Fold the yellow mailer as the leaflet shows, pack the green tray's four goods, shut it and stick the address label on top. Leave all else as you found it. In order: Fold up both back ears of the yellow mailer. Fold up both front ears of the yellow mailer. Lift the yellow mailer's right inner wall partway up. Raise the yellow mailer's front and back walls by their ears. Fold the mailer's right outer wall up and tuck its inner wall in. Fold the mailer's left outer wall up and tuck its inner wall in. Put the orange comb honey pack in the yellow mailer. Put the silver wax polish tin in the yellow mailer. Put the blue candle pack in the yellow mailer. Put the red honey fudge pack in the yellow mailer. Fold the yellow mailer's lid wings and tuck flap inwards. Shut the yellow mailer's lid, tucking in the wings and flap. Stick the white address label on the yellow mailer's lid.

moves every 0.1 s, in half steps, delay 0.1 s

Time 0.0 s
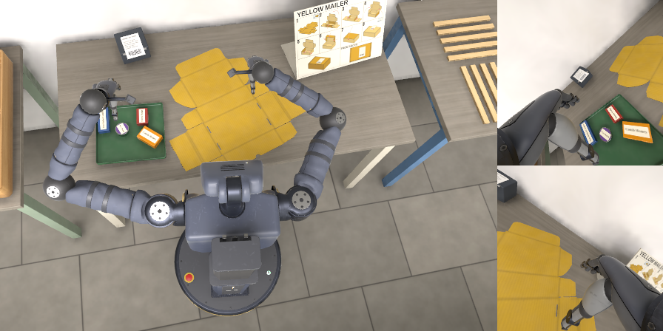C570 R522838461500600500494500600096t515488623i521606624m504606625r487607622l472604602e593823410 L403819421500600500506500400096t515512623i521394624m504394625r487393622l472396602e366819345

hold
R500496500 L500498500
R500490500e500490500 L500490500e500490500
R500480500e500480500 L500478500e500478500
R500470500e500470500 L502470499e499470498
R501462497e500462500 L501462497e500464500
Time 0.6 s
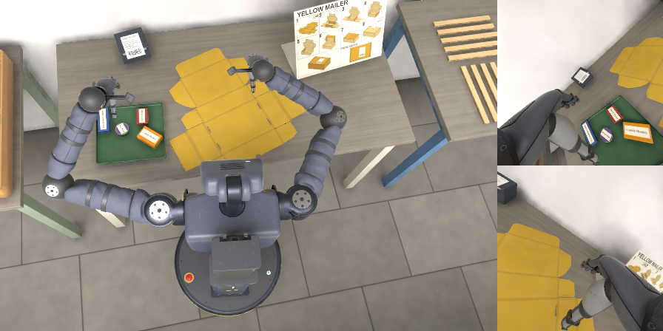C570 R522835461500600500494500600096t515488623i521606624m504606625r487607622l472604602e593820410 L403816421500600500506500400096t515512623i521394624m504394625r487393622l472396602e366817345

R499454498e500456500 L499454498e501458502
R500448500e498454501 L500450500e503456505
R500456500e498462501 L500458500e502462504
R500466500e500468500 L500466500e500466500
R500466500e500466500 L500464500e500464500
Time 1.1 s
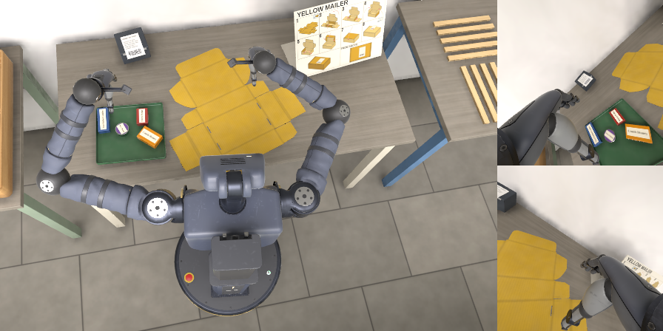C570 R522823461500600500494500600096t515488623i521606624m504606625r487607622l472604602e592809410 L403804421500600500506500400096t515512623i521394624m504394625r487393622l472396602e366806346

R500464500e500464500 L500464500e500464500
R502464499e502464499 L502464499e500464500
R500466500e502464499 L500464500e500464500
R500464500e500464500 L500464500e500464500
R500464500e500464500 L500464500e500464500
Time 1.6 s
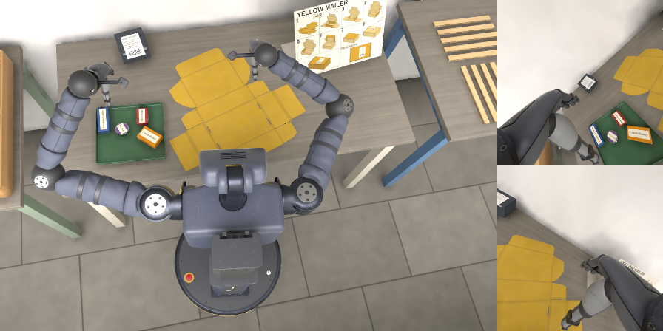C570 R522813461500600500494500600096t515488623i521606624m504606625r487607622l472604602e592799410 L403794421500600500506500400096t515512623i521394624m504394625r487393622l472396602e366796346

R500464500e500464500 L500462500e500464500
R500466500e500466500 L500466500e500466500
R502466499e500466500 L502466499e500466500
R500468500e502468499 L502468499e499466498
R500464500e500464500 L500464500e500464500
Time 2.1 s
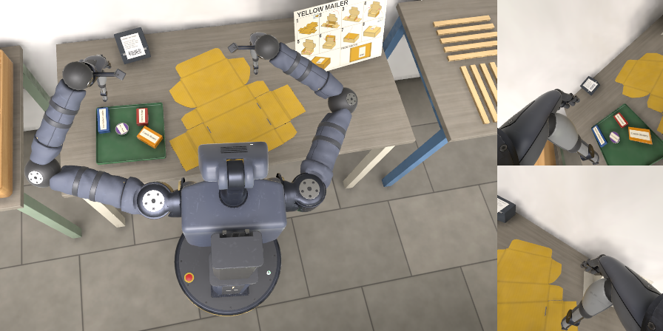C570 R522804461500600500494500600096t515488623i521606624m504606625r487607622l472604602e592790410 L403785421500600500506500400096t515512623i521394624m504394625r487393622l472396602e366787346

R500462500e500464500 L500462500e500464500
R500464500e500464500 L500464500e500464500
R500466500e500466500 L500466500e500466500
R500468500e500466500 L500468500e500466500
R502466499e502466499 L500466500e499466498
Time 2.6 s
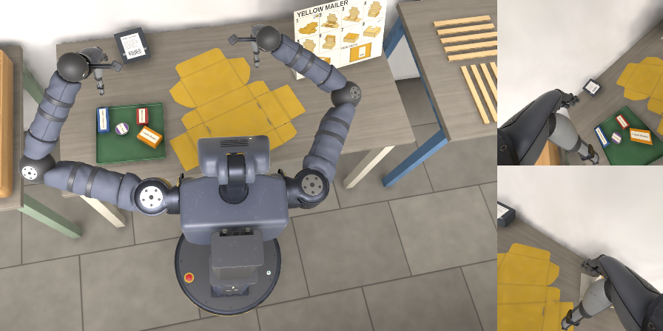C570 R522794461500600500494500600096t515488623i521606624m504606625r487607622l472604602e592780410 L403775421500600500506500400096t515512623i521394624m504394625r487393622l472396602e366777346

R502466499e502466499 L500466500e499464498
R499462498e500464500 L502462499e500462500
R499462498e500462500 L502462499e500462500
R500462500e500462500 L500462500e500464500
R500466500e500466500 L500466500e499466498
